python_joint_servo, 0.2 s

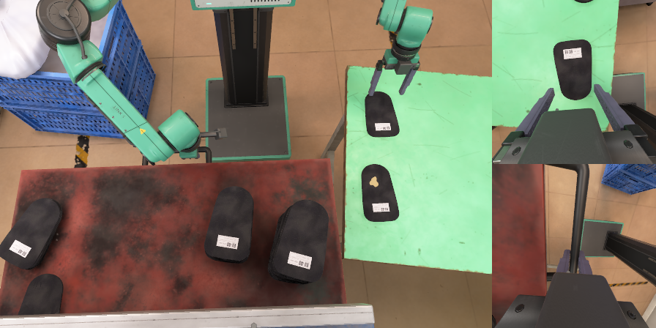R joints 97 39 -124 86 -75 68 -50, 409 -143 107, -17 -1 -99, -99 0 17, 16. L joints 78 130 -130 137 49 -38 20, 225 419 68, 26 0 -97, -1 -100 0, 80. Torso joints 796. Camera 754 -3 1003, -32 -1 -95, 3 100 -2
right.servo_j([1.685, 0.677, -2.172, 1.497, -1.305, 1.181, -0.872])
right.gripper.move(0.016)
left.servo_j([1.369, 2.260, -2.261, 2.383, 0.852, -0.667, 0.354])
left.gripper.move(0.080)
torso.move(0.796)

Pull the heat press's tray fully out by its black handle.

right.servo_j([1.691, 0.688, -2.174, 1.516, -1.309, 1.182, -0.863])
right.gripper.move(0.001)
left.servo_j([1.366, 2.267, -2.262, 2.387, 0.850, -0.664, 0.351])
